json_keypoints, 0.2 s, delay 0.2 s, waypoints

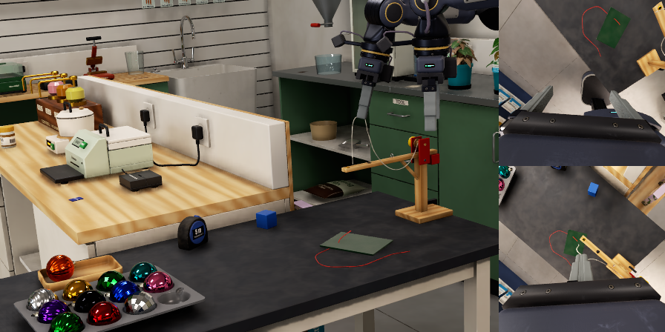R 591 76 281, 23 11 -97, 0 -99 -11, 0. L 429 272 303, 0 0 -100, 0 -100 0, 110. Camera 342 1729 575, 29 -93 -23, -96 -28 -7
{"right": {"points": [562.9, 62.9, 396.9, 590.7, 86.0, 282.0, 590.8, 66.1, 279.8]}, "left": {"points": [429.4, 272.0, 422.9, 429.2, 206.8, 303.0, 429.2, 336.8, 302.8]}}

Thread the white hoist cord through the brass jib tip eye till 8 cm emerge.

{"right": {"points": [572.3, 51.6, 394.4, 599.4, 75.7, 279.6, 599.5, 55.7, 277.2]}, "left": {"points": [429.5, 271.5, 422.9, 429.4, 206.4, 302.9, 429.3, 336.4, 302.8]}}
